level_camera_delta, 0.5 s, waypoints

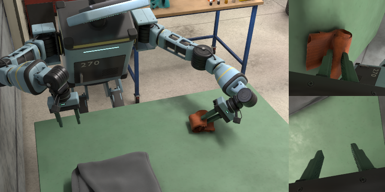R -292 917 1091, 11 99 1, -98 11 -15, 58. L 272 1050 1264, -80 60 2, -60 -80 2, 19. Base. Camera 1091, 0 59 81, 100 0 0

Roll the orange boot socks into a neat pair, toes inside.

R500500500501500499500 L504497500499500495511 B500500500
